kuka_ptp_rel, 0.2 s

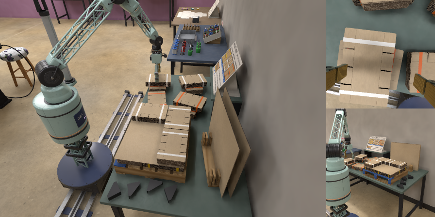R joints -46 50 97 -1 34 40, 599 588 150, 0 -1 -100, 11 -99 1, 175. Torso joints 160. Base. Camera 941 -961 1055, -15 76 -63, 98 17 -3

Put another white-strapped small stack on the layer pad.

PTP_REL {A1 0.00, A2 0.03, A3 -0.05, A4 0.03, A5 0.03, A6 -0.03}
